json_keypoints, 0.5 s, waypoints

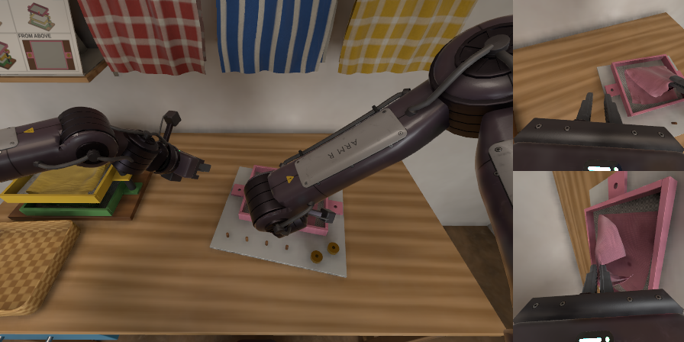R 517 -88 107, 77 -17 -62, -60 13 -79, 4. L 555 146 162, 55 -37 -75, -51 -86 5, 20. Base. Head 0 47. Camera 136 1 595, 68 0 -73, 0 -100 0
{"right": {"points": [424.8, -67.3, 180.9, 524.4, -89.6, 116.6, 509.6, -86.4, 97.3]}, "left": {"points": [488.3, 191.1, 251.3, 544.4, 129.3, 162.8, 564.9, 163.7, 160.8]}, "base": [0.0, 0.0, 0.000], "head": [-0.001, 0.820]}

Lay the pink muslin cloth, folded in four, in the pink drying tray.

{"right": {"points": [406.0, -64.0, 163.1, 509.9, -87.1, 106.3, 495.2, -84.0, 84.4]}, "left": {"points": [488.1, 191.4, 251.4, 544.3, 129.6, 162.9, 564.7, 164.0, 160.9]}, "base": [0.0, 0.2, 0.000]}
